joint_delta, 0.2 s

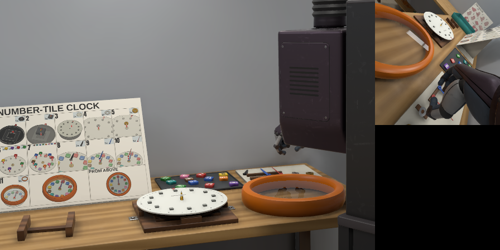R joints 81 63 -103 56 131 -66 -88, 488 -417 865, -5 -11 -99, 38 92 -13, 18, tips 14 18 90, 14 60 92, 5 37 62, -8 34 56, -18 33 50. Torso joints 661. Base. Camera -662 994 1276, 74 -65 -17, -67 -74 -4

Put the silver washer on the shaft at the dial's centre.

R440518532473558587553501t500499500i500501500m500500500r500500500l500500500
